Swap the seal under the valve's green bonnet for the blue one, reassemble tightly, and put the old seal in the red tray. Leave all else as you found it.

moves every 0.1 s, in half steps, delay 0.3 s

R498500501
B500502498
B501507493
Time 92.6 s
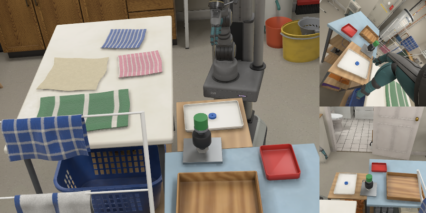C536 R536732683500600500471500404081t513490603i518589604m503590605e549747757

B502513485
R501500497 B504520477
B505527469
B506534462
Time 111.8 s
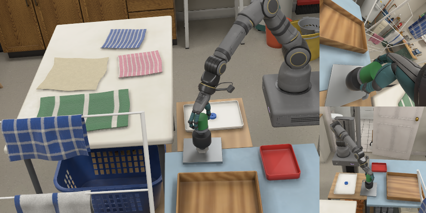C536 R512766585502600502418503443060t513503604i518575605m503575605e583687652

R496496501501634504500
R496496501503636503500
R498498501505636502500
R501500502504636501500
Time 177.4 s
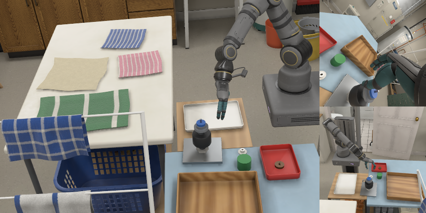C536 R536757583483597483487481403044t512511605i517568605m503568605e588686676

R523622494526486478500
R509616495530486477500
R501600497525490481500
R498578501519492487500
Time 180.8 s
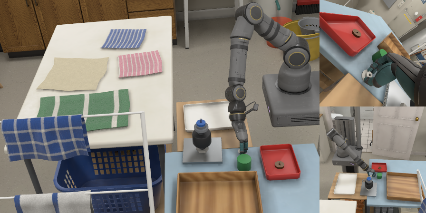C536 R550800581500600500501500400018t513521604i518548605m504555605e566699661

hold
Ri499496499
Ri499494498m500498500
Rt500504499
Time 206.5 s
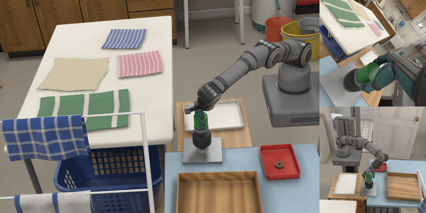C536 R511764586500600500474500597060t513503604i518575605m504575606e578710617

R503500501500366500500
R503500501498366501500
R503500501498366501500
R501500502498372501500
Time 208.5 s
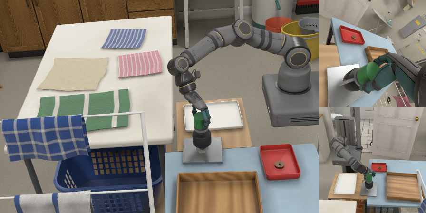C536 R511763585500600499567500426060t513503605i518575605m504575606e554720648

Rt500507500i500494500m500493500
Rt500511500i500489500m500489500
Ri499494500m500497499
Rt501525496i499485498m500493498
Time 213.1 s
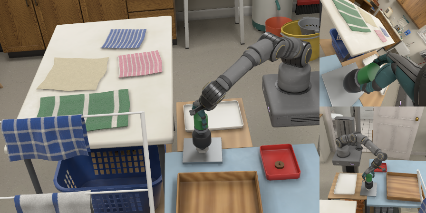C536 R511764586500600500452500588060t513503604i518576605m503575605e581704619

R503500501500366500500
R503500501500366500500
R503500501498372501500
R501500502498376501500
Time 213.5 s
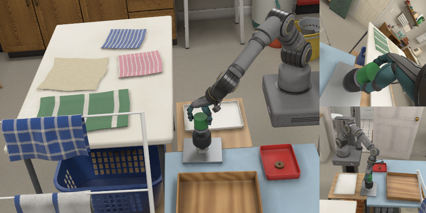C536 R511764586500600500405500530060t513503604i518576605m503575605e590690632

R499498503498382501500
R494498502498386501500
R494498502498388501500
R494496500497382499500
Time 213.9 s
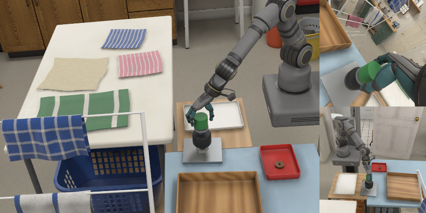C536 R512765586501600501409501459060t513503604i518576605m503575605e589685645

R496494499496374499500
R496490499493368498500
R496490501493366498500
R497494503495366498500
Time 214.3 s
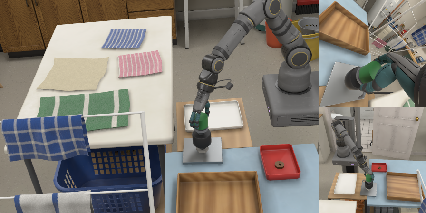C536 R512765586500600503455503411060t513503604i518576605m503575605e577690657

R497498503497368497500
R499502503499374496500
R499502503499382498500
R501502504499412498500
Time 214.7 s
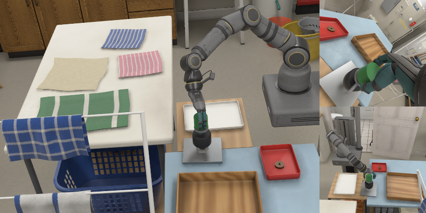C536 R512764585499600500530501405060t513503604i518576605m503575605e560706660

R504502505502450499500
R504500505502480499500
Rt500504501i499498500m500498500
R501500502t500507501i499493500m500493500
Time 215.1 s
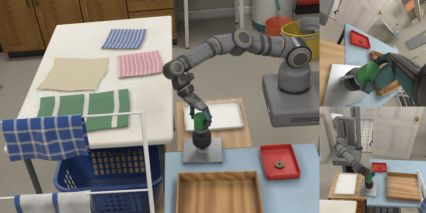C536 R511764585500600499575499434060t513503604i518576605m503575605e554722645

Rt500506500i500489500m500490500
Ri500495500m500495500
Rt500503500i500501500m500500499
R499498503t500515499i500491499m500495499
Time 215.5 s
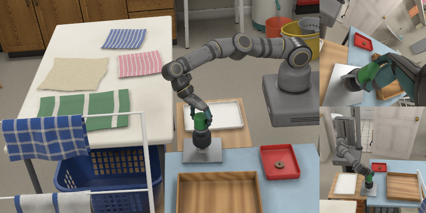C536 R512764586500600500577500436049t513508605i518570605m503569605e554723644

Rt502534492i499477495m500488497
Rt505547481i499466490m501481495
R500498500500502500500t505547479i499467489
R498498501500530500500t505547479i499466489m501479494
R500498500500566500500t504544482i499469490m500481495
R501498502498600501500t502537487i498474493m500484496
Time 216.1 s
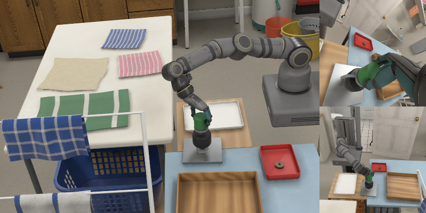C536 R512764586500600500577500436043t513512605i518567605m503567605e554723644

R501498502498620501500t501530491i498479495m500487497
R501498502500630500500t500523495i497484497m501490498
R499498503499634498500t499515498i498490499m501493499
R499500504499634498500t499511498i498492499m500494499
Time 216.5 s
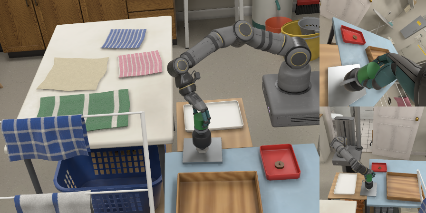C536 R512764585500600500540500408044t514511605i519567605m503567605e558710658

R499502504500634500500t499509499i499494499m500496499
R499502504501632502500t500512499i499493499m500495499
R500500506499626503500t502521497i499487498m501491498
R500498506498620501500t503534491i499477495m501486497
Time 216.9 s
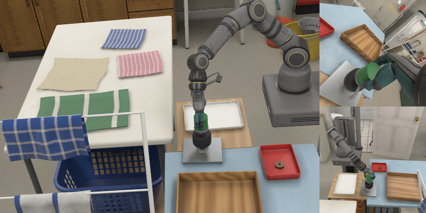C536 R512765585501600501465501406045t512509604i518567605m503567605e573692660

R499498504498618501500t505545482i499468491m501481495
R499498504500618500500t505544483
R498498505501622502500t504541484i499469491
R498498505503628503500t503537487i499472493m500482496
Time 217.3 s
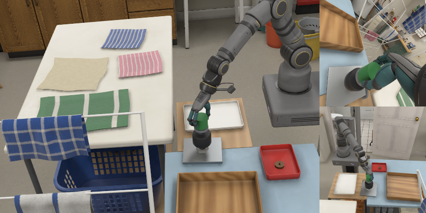C536 R512765585502600500413501452043t513512604i518568605m503568605e588685646

R498498505503632503500t501531491i499476495m500485497
R499498504505636502500t500524495i498482497m500489498
R499498504504636501500t499517497i499487498m501492498
R501498504503634501500t498513498i499491499m501494499
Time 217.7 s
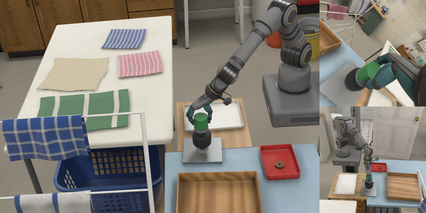C536 R511765585501600499402502521043t515511605i519567605m503567605e591689633

R501498504502628499500t498511498i499493499m501495499
R503498503502622499500t499513498
R503498503500594500500t500506500i500497500m500498500
R505498502500556500500t501500500i501500500m499500500
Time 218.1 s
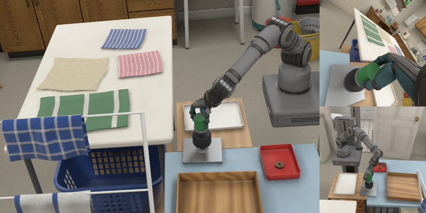C536 R511765586500600499445500583045t513509604i518567605m504566605e584702619

R503498503500524500500t501499500i500501500m500501500
Rt501499500i500502500m500501500
Rt501498500i499502500m500502500
Rt500497500i500503500m500503500
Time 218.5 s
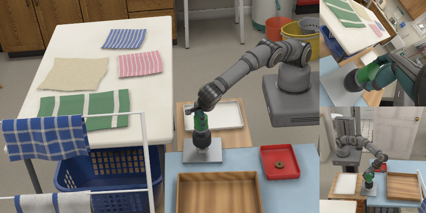C536 R511765586500600500484500599048t513507604i519568605m503568606e576716615

Rt500494500i500507500m500507500
Rt499497500i500505500
hold
Rt499501500
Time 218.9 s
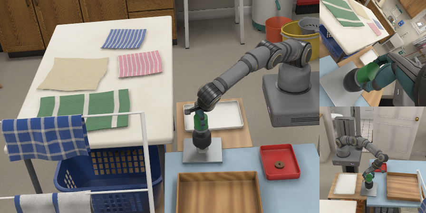C536 R512765586500600500484500599055t514504604i518572605m503571606e575716615

Ri499500500
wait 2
R501498502500460500500
R498498501500420500500e552404533
R501498502500384500500
R503498501500370500500
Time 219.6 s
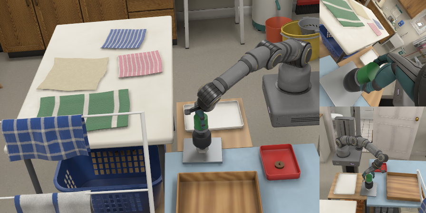C536 R512765586500600500484500599059t513503604i517575605m503575606e576715615

R504498501500364500500
R503500501500362500500
R503500501500362500500
R503500501498362501500
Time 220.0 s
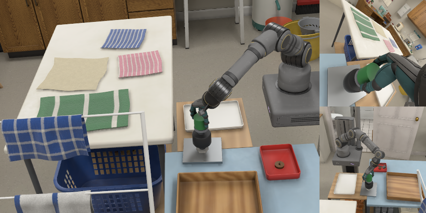C536 R511764586500600500428500570059t513503604i517575605m503575606e587696625

R503500501498368501500
R501500502498378501500
R498498501498386501500
R496498501498388501500
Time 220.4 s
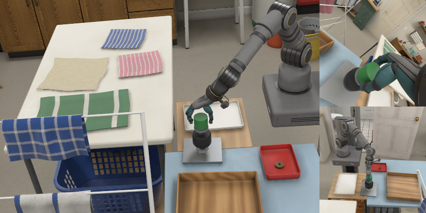C536 R512765586501600500400501498059t513503604i517575605m503575606e591686639

R494498502498386501500
R494496502496380499500
R496494499495372498500
R496490499493364498500
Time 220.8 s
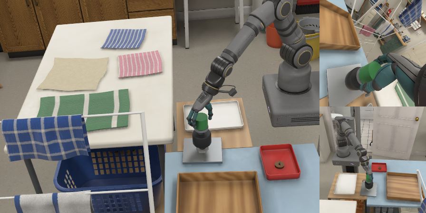C536 R512765586501600502424502436059t513503604i517575605m503575606e584686651

R496492501495362498500
R495494504495362498500
R498498505497364497500
R498502505499384496500
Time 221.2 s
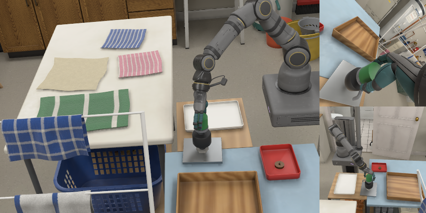C536 R512765585499600502487502401059t513503604i517575605m503575606e567698661

R499502504499406498500
R501502504500424500500
R501500504500432500500
R503500503502450499500
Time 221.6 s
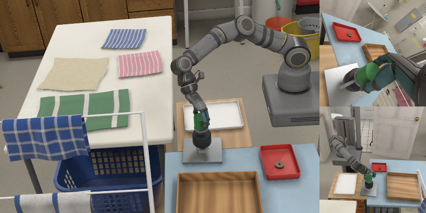C536 R511764585500600500557500418059t513503604i517575605m503575606e555716651

R503500503502470499500
R503500503
Rt500502500i500499500m500499500
Rt500507500i500494500m500493500
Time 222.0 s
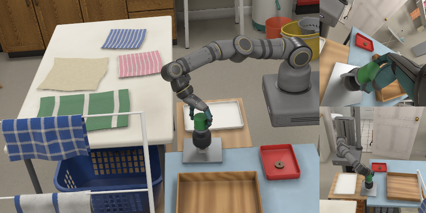C536 R512765585500600500583500444059t513503604i517575605m503575606e555727637

Rt500512500i500488500m500488500
Rt500508500i500492500m500491500
Rt501515499i500493500m500497499
Rt503534491i500481496m500492497
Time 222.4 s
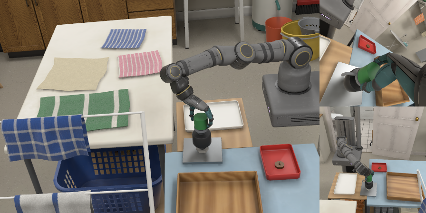C536 R512765586500600500585500447052t513507604i517571605m503571606e555728636

Rt505549480i499469491m500485495
R500498500500516500500t505548479i499469490
R500498500500536500500t506550476i499465487m501481494
R500498500498552501500t506549477i500465488
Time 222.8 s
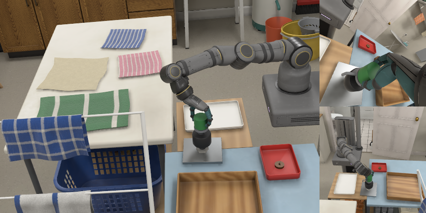C536 R512765586500600500584500446044t513512605i518568606m503567605e555728636

R503498501497560499500t505546479i498468489m501482495
R503498501497572499500t505540485i497473492m500485496
R500498500499596498500t503533490i500477495m501488498e536416591
R501498502500620500500t502527493i499483496m501491498
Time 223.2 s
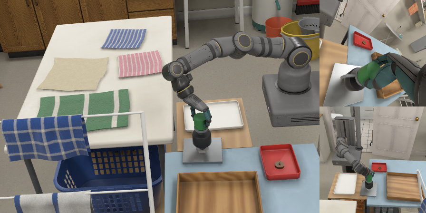C536 R512765586500600500569500428043t513512605i517567605m503567605e554719648

R501500502500634500500t501523495i499485497m501493498
R501502502500640500500t501522496i499486498m501493499
R501504502500640500500t502525495i499485497m500492498
R501504504500638500500t504534490i499479495m500489497
